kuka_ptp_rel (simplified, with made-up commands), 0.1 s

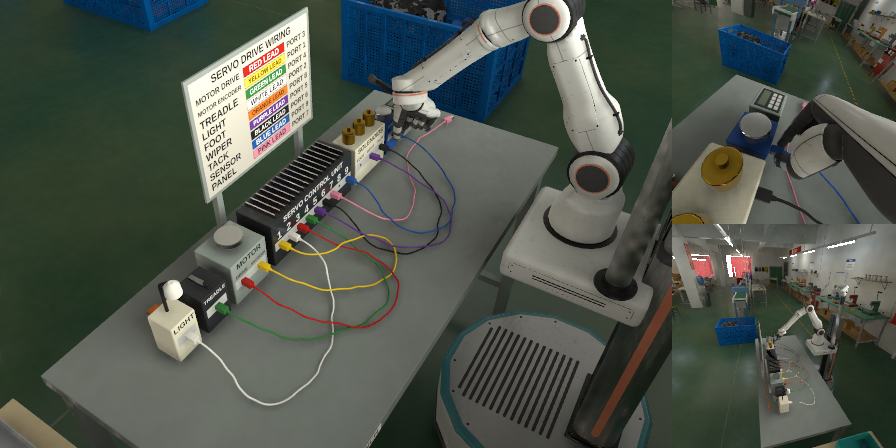R joints 3 24 113 -74 53 129, 632 -164 75, 30 -3 -95, -9 -100 0, 0, tips 19 51 175, 23 82 178, 10 64 89, -14 61 80, -31 59 72. Torso joints 516. Base. Camera -27 1218 1095, 40 -62 -67, -85 -53 -1

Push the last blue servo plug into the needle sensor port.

PTP_REL {A1 0.03, A2 0.07, A3 -0.10, A4 0.02, A5 0.00, A6 -0.06}
